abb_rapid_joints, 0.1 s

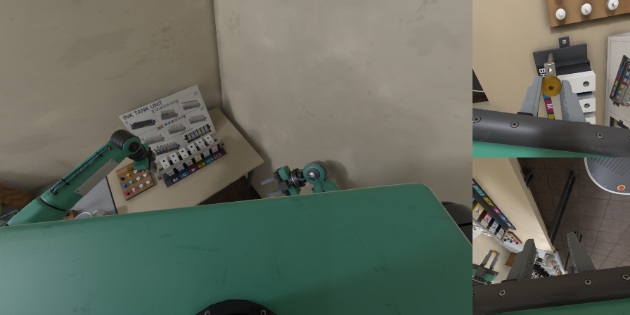R joints -21 24 -4 130 -120 87 -101, 316 -160 185, 4 67 -74, -82 -40 -41, 44. L joints 20 52 -38 108 53 -90 136, 477 345 161, 0 -1 -100, 99 14 -1, 25. Torso joints 854. Base. Head -6 61. Camera 119 -6 828, 49 -5 -87, -11 -99 0
T_ROB_R: MoveAbsJ [-20.6,23.7,-4.5,129.7,-120.5,86.6,-101.2], vmax, fine, tool0;
T_ROB_R: g_MoveTo 43.8;
T_ROB_L: MoveAbsJ [20.2,52.3,-38.3,108.4,53.1,-90.1,135.8], vmax, fine, tool0;
T_ROB_L: g_MoveTo 25.0;
Set_torso [854.3];
Set_base [0.0,0.0,0.0];
Set_head [-6.1,60.6];

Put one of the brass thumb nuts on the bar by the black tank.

T_ROB_L: MoveAbsJ [20.1,52.2,-38.3,108.7,53.0,-90.2,136.3], vmax, fine, tool0;
T_ROB_L: g_MoveTo 0.3;
Set_head [-6.0,60.6];
